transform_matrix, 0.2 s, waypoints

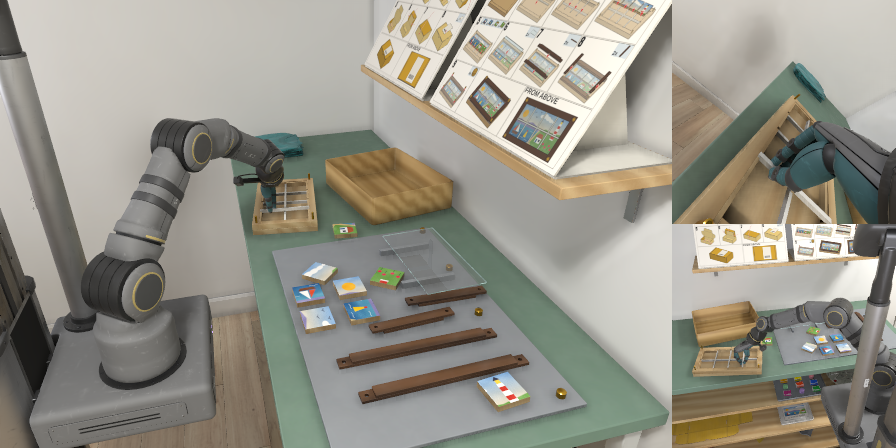R 354 497 37, 0 4 -100, 17 98 4, 1, tips 13 32 104, 18 45 106, 4 46 105. Base. Camera 245 -789 631, 19 87 -45, 97 -23 -3
matrix: -0.985 0.173 -0.001 0.354 0.173 0.984 0.036 0.497 0.007 0.035 -0.999 0.037; gripper: 0.001; thumb: 0.013 0.032 0.104; index: 0.018 0.045 0.106; middle: 0.004 0.046 0.105
base: 0.000 0.000 0.000

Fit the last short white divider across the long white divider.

matrix: -0.985 0.173 0.009 0.354 0.173 0.984 0.032 0.497 -0.003 0.033 -0.999 0.037; gripper: 0.000; thumb: 0.014 0.040 0.101; index: 0.017 0.038 0.104; middle: 0.004 0.042 0.104
base: -0.001 -0.001 0.000
